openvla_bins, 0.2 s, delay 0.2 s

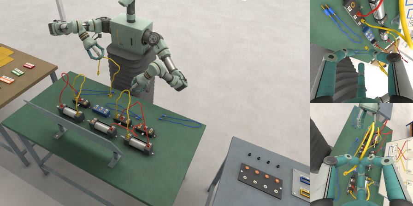R -352 -291 1400, 56 78 27, -52 59 -62, 1, tips 0 -14 133, 6 3 134, -5 2 133. L -142 -96 1444, -62 50 60, -49 36 -80, 41, tips 0 29 147, 25 -14 147, -24 -14 147. Base. Camera 1234, 6 -70 -71

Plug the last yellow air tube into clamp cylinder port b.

128 128 128 128 128 128 0 128 128 128 128 128 128 128 128 128 119 126 136 129 127 129 74 128 128 128 128 128 128 128 128 128 128 128 128
